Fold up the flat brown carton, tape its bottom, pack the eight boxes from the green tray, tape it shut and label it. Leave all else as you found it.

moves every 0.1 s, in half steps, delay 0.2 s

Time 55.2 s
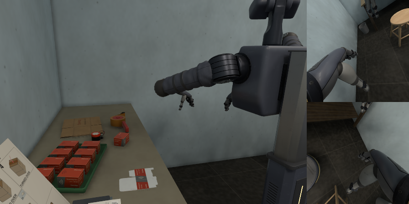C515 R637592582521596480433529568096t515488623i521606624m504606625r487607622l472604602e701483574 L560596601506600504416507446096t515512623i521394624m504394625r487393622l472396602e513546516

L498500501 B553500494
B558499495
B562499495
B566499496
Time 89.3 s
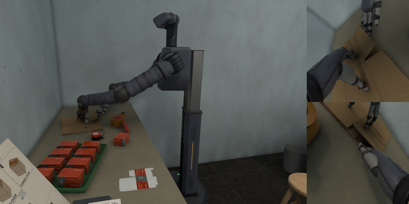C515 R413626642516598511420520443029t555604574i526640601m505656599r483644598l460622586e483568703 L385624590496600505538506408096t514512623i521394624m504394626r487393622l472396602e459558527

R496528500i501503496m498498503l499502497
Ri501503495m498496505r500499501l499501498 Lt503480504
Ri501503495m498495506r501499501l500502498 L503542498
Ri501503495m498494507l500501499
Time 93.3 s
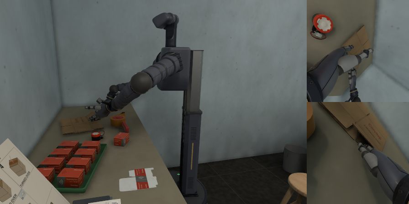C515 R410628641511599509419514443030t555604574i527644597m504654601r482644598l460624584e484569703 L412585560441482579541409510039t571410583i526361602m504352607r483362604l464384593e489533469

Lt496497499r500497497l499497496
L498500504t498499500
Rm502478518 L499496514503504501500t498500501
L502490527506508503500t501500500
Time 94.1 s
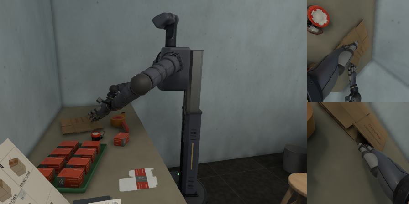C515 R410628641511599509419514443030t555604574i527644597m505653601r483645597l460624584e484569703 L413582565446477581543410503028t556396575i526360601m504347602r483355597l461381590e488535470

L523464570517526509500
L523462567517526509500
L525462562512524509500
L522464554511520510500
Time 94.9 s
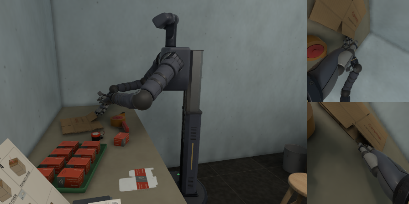C515 R410628641511599509419514442030t555604574i527644597m504654601r483645597l460624584e484569703 L425565592480455587549419469028t555396574i526360601m504347602r483355597l461381590e492559479

L484504489495494503500l499497497e541560527
L476514475491488501500e546554527
L470524460489482497500e548548527
L466532450489476493500l500498497e550544526
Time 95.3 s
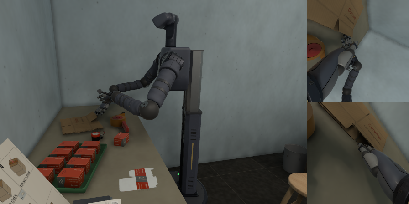C515 R410628641511599509419514442030t555604574i527644597m504654601r482645597l460624584e484569703 L424565593481456588552420471028t555396574i526360601m504347602r483355597l461380589e498569484

L467536440488474491500l500498497e549540525
L469540435487472489500e548534523
Rm502477520r499501500 L472542433488472488500e545528522
L478540434490474487500e542522520
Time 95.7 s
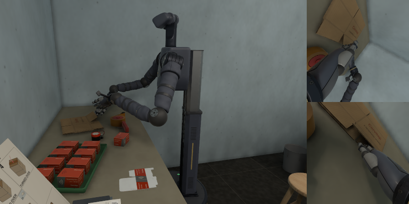C515 R410628641511599509419514442030t555604574i527644597m504654601r483645598l460624584e484569703 L416572579463467587551415489028t555396574i526359601m504347602r483355597l461379587e512580490

L484536440491478489500e535518517
L489528453493482492500
Rr501499500 L492520467496486493500
L493512481497492495500
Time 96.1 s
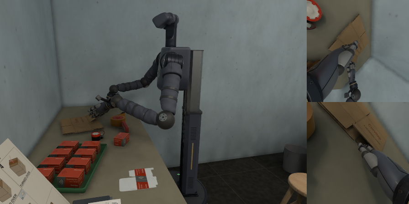C515 R410628641511599509419514443030t555604574i527644597m504653602r482645597l460624584e484569703 L411581565445477581544411505028t555396574i526359601m504347602r483355597l461379587e520584493

Rm501478518 L496506493499496498500
L497502499
Rr500502498
Rr500503498
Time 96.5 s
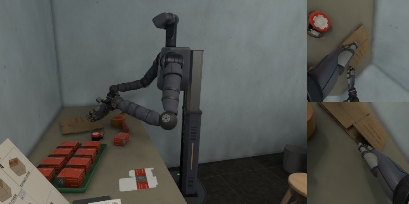C515 R410628641511599508419514443030t555604574i527644597m505654602r482643599l460624584e484569703 L411584561440480578542409509028t555396574i526359601m504347602r483355597l461379587e521584494

hold
Rr500501499
Rr500501499 L497502502
L495502503
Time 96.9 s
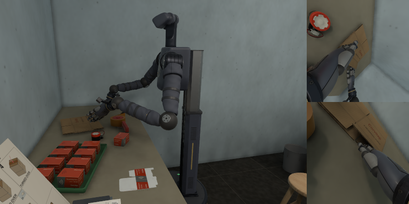C515 R410628641511599509419514443030t555604574i527644597m504653602r482646597l460624584e484569703 L411583561440480578542410509028t555396574i526359601m504347602r483355597l461379587e521585494

hold
hold
hold
L498540504503500501500
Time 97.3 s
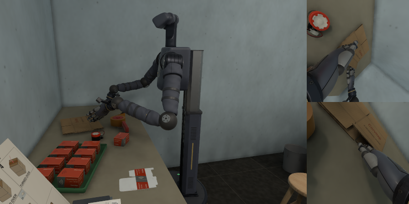C515 R410628641511599508419514442030t555604574i527644597m504653602r482647596l460624584e484569703 L410584561440480578542410509028t555396574i526359601m504347602r483355597l461378587e521585494

L499576505508500502500
L499578505
L496562505503500501500
L492542514
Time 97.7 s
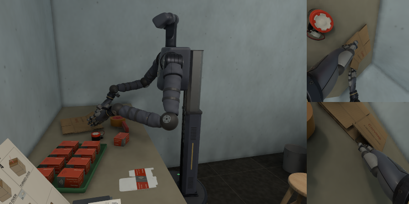C515 R410628641511599509419514442030t555604574i527644597m504653602r482647596l460624584e484569703 L410595562441476577543410505028t555396574i526359600m504347602r483355597l461378587e523586495

L486522524500500500500
L485508530
L485498530
L487484529r499499499l499498497
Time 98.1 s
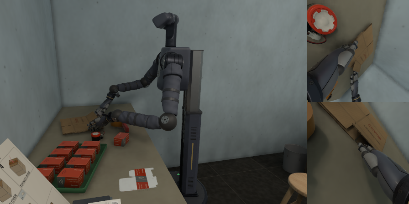C515 R410628641511599509419514443030t555604574i527644597m504653603r482647596l460624584e484569703 L408601566441476577544410505029t555396574i526359600m506345600r483355597l461378587e521588499

L489470525
Rm505480516r500499502 L487458526m496503504r498501501
Rm506481516 L488452530503502501500m496506508r498503503
Rr500499501 L486448536502502499500m495507509r497503504
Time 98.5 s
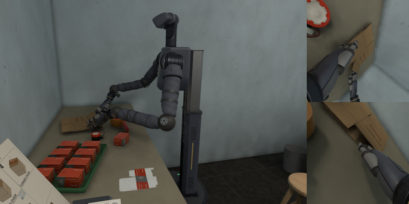C515 R410627641511599509419514443029t555604574i527644597m501651604r482646597l460624584e484569704 L406596569440478577543410508031t555396574i526359600m507342596r484351593l460378587e519590504

Rm507481515 L484448540502502499500m495506508r496504505
Rm508482515 L482446548501502497500m494507508r496505505e462506529
Rl501500500 L478446554501502497500m494508509r495505505e453502534
Rm509483515l500501499 L475446561501504497500m493508510e445500541
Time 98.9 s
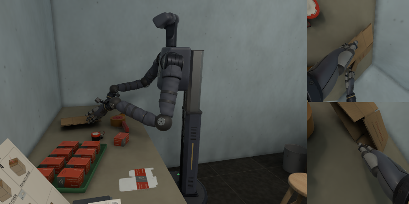C515 R410627642511599509418514444028t555604574i527644597m500650605r482645598l460624584e484569704 L404585574439485578540410514031t555396574i526359600m507342596r484351592l460378587e513592510

Rm510483514l500499500 L473448569500504496500m492509510r495506505e439498547
Rm510485513 L469454578499504494500m492510511r495508508
Rm511486512l500499501 L464460588497504495500m491509510r494509509
R510528501 L463474598495506496500m490509510r494509508
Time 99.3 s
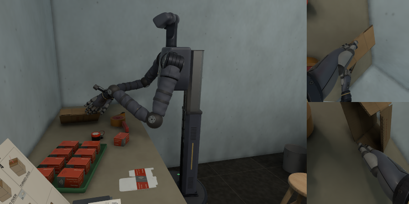C515 R410627642511599509418514444028t555604574i527644597m500650605r482645598l460623585e484569704 L400574583438493578538410522029t555396574i526359600m508345600r484353594l460378587e503591516

Rm512487511 L464486605493508495500r493508507e436478565
Rm513488511 L464500609491510496500m489507506r491504504e442474564
Rm513489510 L464510609489510497500m487504503r491501502e451474566
Rm514489510 L464510605487510498500m487500499r496499500e453470562
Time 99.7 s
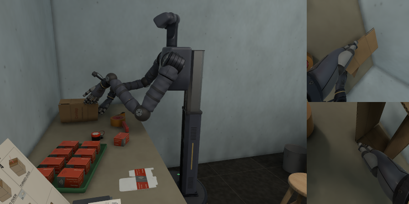C515 R411627642511599509418514445028t555604574i527644597m499650605r482645598l460623585e484569704 L394565599439506579537414535024t555396574i526359600m511355611r487363602l460378587e486586529

Rm514489510 L469490590485508502500m494502501r503497498e439450538
Rm513489509 L475500580487506505500m494501500r504496497e437440516
R509524492m512489510 L472514574491508508500m498498498r503496497e444440507
R509524492507494484500m512489509 L472524574492508507500m501499498r501497497e452442517
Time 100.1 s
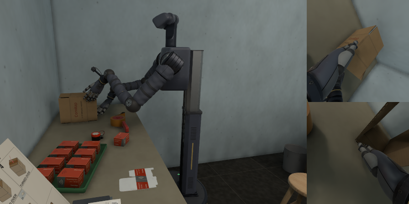C515 R410627643511599508418514445029t555604574i527644597m504652604r482645598l460623585e485569704 L387566624444518581540421546025t555396574i527359600m496354609r481359601l460378587e469574542

Rm512490509 L472528574491506505500m503498498r500497498e459446529
Rm512490508 L474530566494504506500m503497497e469452534
Rm512491508 L475534556m499498498e476458535
R511526496 L475536552499502503500m500498498e481460539
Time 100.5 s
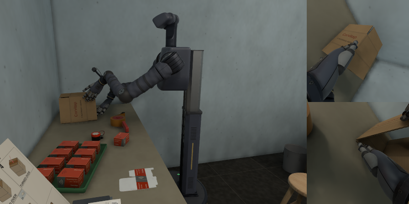C515 R410627643511599508418513445029t555604574i527644597m505652603r482645598l460623585e485569704 L382572640446520582546426549027t555396574i527359600m499350605r482355597l460378587e460562548

L476536546499500503500m501499499r501503503e491472544
R509524495 L484522528501500502500m505498499e499488531
L492508510m505498499r501502502
Rm511491509 Lm504499499r500499499
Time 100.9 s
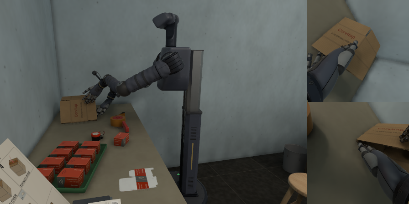C515 R410628643511599508418514445030t555604574i527644597m505653602r482645598l460623585e485569704 L378578649446520582548427549028t555396574i527359600m499348603r482355598l460378587e458556555

Lm502500500r500500499l500499498
Lr499500499l500498497
Rm510490509 Li500500499l500498498
Lr499501501l500497497
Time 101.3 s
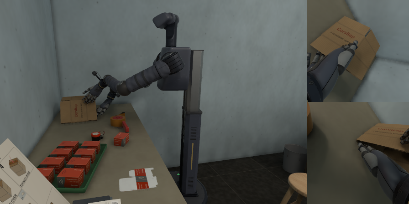C515 R410628643511599508418514445030t555604574i527644597m506654602r482645598l460623585e485569704 L378578650446520582548427549029t555396574i527359600m504346602r483355596l460379587e458556556

Ll500498498
Rm509491509 Li500496495l499498497
hold
Lr499501502l500500499
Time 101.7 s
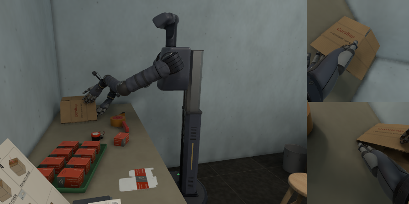C515 R410628643511599508418514445030t555604574i527644597m505654602r482645598l460623585e485569704 L378578650446520582548427549028t555396574i526361602m504346602r483355596l460376584e458556556

Rm509491508 Ll501502502
hold
Rm508491509 Ll500501501
Rm508490509
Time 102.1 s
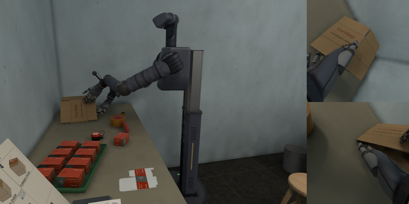C515 R410628643511599508418514445030t555604574i527644597m505654601r482645598l460623585e485569704 L378578650446520582548427549028t555396574i526360601m504346602r482355597l460377584e458556556

hold
L495504499
Rm508489510 L494504497r499501500
Rm508491509
L495504499
Lr500502502
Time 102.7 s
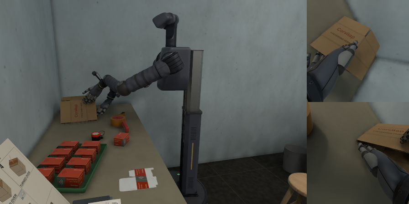C515 R410628643511599509418514444030t555604574i527644597m505653601r482645598l460623585e484569704 L378578649446520582548427549028t555396574i526360601m504346602r482356598l460377585e458556556

Rm507491510
L502492483
Rm507489511 L515474454
L525462432501498502500r500501502
L530462425501496502500e509526428
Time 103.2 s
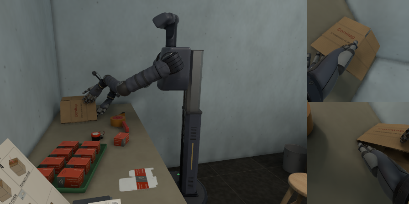C515 R410628643511599508418514444030t555604574i527644597m505654601r482645598l460623585e484569704 L379576647446520582548427549028t555396574i526360601m504346602r482357598l460377585e458557551

L533472423501494502500e529550443
Rm508490510 L532486421500490504500r500498498e550570459
L536502419496486509500e559574463
L542520417490484518500e569574464
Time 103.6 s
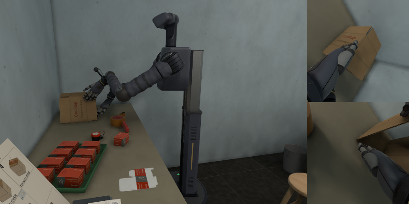C515 R410628642511599508418514444030t555604574i527644597m504653602r482645598l460623585e484569704 L387569630443519580547428551028t555396574i526359601m504346602r482357600l460377585e464567538

L546542420485482525500e587580470
L550562427477480532500e597578471
Rm506489512 L540556449479484528500e581556480
L519530477490492515500i501497496
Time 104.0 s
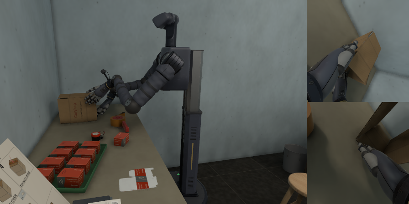C515 R410628642511599509418514444030t555604574i527644597m505654601r482645598l460623585e484569704 L396574612431517570550441564028t555396574i526359601m504346602r482355598l460377585e481583531

Rm506489511
hold
Rm505489511
R510512497m505490510
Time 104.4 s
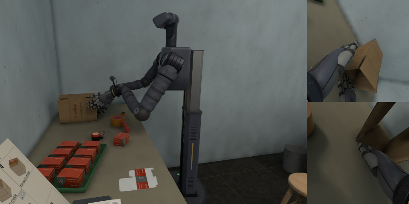C515 R410628642511599509418514444030t555604574i527644597m506654601r482645598l460623585e484569704 L401580607426515565552451570028t555396574i527359601m504346602r482355598l460377585e486586529

R510494497
R519474512501500486500m505490510 L491506501500500500500
R539460540485508486500m504490509 L485510502499502503500
R551452560470516488500m500496503 L481512504497504506500
